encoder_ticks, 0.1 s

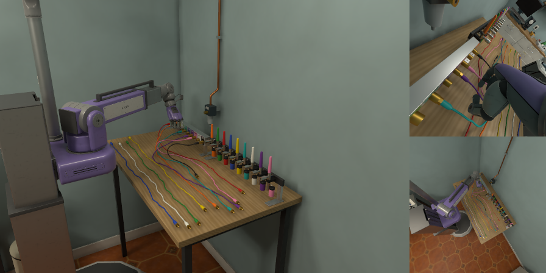R joints -29 89 107 -26 -102 117, 584 200 114, 2 14 -99, -1 -99 -14, 6, tips 17 30 104, 18 66 105, 6 36 82, -9 31 74, -18 32 67. Torso joints 693. Base. Camera -190 -1332 742, 49 79 -36, 85 -53 0
1722,3066,107,1752,884,3377,6,17,30,104,18,66,105,6,36,82,-9,31,74,-18,32,67,693,0,0,2048

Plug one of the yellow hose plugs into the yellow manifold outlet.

1650,3071,86,1732,912,3299,6,17,30,104,18,65,105,6,36,84,-9,32,77,-18,33,69,693,0,0,2048
